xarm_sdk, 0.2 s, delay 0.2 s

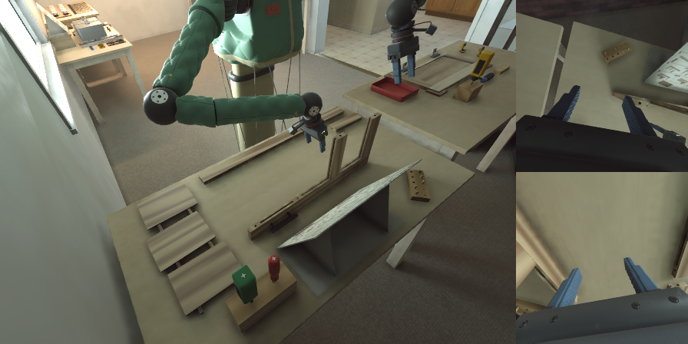R 576 -156 104, 2 23 -97, -100 0 -2, 71. L 712 118 354, 39 -1 -92, 2 -100 2, 71. Base. Camera 1168 -802 782, -62 37 -69, 57 82 -7
right.set_servo_cartesian([576.1, -155.7, 103.8, -179.0, 13.6, -90.0])
right.set_gripper_position(550)
left.set_servo_cartesian([711.6, 118.1, 354.3, 179.0, -23.0, 1.4])
left.set_gripper_position(546)
base.move(0.0, 0.0, 0.0)

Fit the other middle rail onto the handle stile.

right.set_servo_cartesian([535.8, -59.9, 98.3, -179.0, 19.1, -90.1])
left.set_servo_cartesian([711.4, 117.9, 353.7, 179.2, -23.0, 1.3])
base.move(0.1, 0.1, 0.0)
